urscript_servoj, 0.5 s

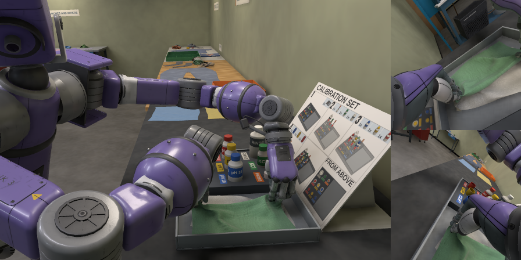R joints 104 12 -85 96 94 -61 -32, 388 145 47, 0 0 -100, -35 94 0, 0, tips 14 38 125, 21 51 126, 1 53 126, -13 47 121. L joints 104 47 -75 77 100 -69 -45, 579 216 47, -5 13 -99, -34 93 13, 0, tips 15 -44 124, 23 -50 126, 7 -51 125, -13 -47 122. Torso joints 391. Base. Camera 596 -456 480, -30 89 -36, 95 30 -3
servoj([1.8118, 0.2112, -1.4769, 1.6746, 1.6344, -1.0676, -0.5545]) # right
rq_move(255) # right
set_thumb([0.014, 0.038, 0.125]) # right
set_index([0.021, 0.051, 0.126]) # right
set_middle([0.001, 0.053, 0.126]) # right
set_ring([-0.013, 0.047, 0.121]) # right
servoj([1.8109, 0.8262, -1.3174, 1.3379, 1.7374, -1.2049, -0.7924]) # left
rq_move(255) # left
set_thumb([0.015, -0.044, 0.124]) # left
set_index([0.023, -0.050, 0.126]) # left
set_middle([0.007, -0.051, 0.125]) # left
set_ring([-0.013, -0.047, 0.122]) # left
set_torso([0.391])
set_base([0.000, 0.000, 0.0000])

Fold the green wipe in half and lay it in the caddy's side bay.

servoj([1.7878, 0.1524, -1.4989, 1.6372, 1.5931, -1.0413, -0.5348]) # right
set_thumb([0.021, 0.084, 0.098]) # right
set_index([0.018, 0.024, 0.111]) # right
set_middle([0.005, 0.037, 0.118]) # right
servoj([1.7733, 0.8701, -1.3067, 1.3450, 1.7466, -1.1928, -0.8399]) # left
set_thumb([0.021, -0.085, 0.099]) # left
set_index([0.018, -0.023, 0.111]) # left
set_middle([0.005, -0.038, 0.119]) # left
